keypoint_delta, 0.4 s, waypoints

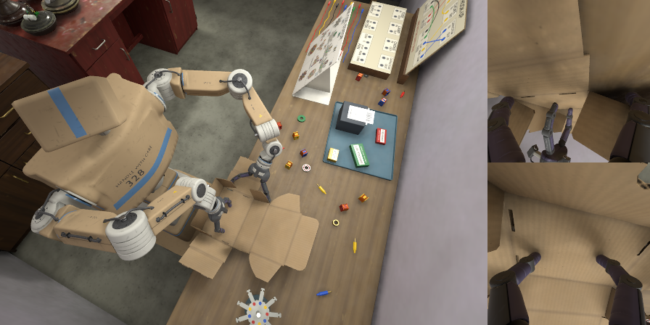R -98 967 223, 22 97 -5, 24 -1 97, 89, tips 0 -53 146, 0 52 146. L -8 972 322, -41 70 -58, 83 1 -56, 126, tips 0 92 134, 0 -91 136. Base. Camera 1785, -2 90 44, 100 3 0

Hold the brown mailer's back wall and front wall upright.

R500508501499499502498502493t500501500i500499501 L494499500502498498503504500t500499502i500500500 B500500500
